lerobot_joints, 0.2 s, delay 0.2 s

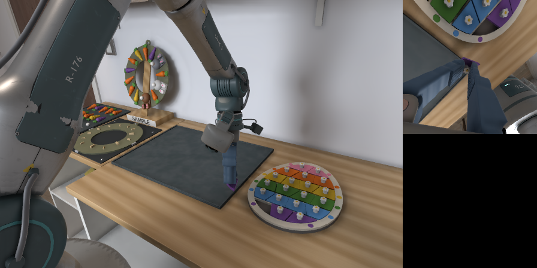R joints -40 36 106 -9 53 -112, 415 284 75, -11 -25 -96, -37 -89 27, 13. Torso joints 150. Base. Camera 226 -283 496, 19 88 -43, 97 -24 -7
{"j1.pos": -40.0, "j2.pos": 35.5, "j3.pos": 105.6, "j4.pos": -8.6, "j5.pos": 52.9, "j6.pos": -111.5, "grip.pos": 14, "t1.pos": 149.6, "forward.pos": 0.0, "left.pos": 0.0, "turn_left.pos": 0.0}

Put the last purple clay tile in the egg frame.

{"j1.pos": -31.1, "j2.pos": 37.2, "j3.pos": 104.3, "j4.pos": -11.7, "j5.pos": 49.8, "j6.pos": -120.1, "grip.pos": 9, "t1.pos": 149.6, "forward.pos": 0.1, "left.pos": -0.1, "turn_left.pos": 0.0}
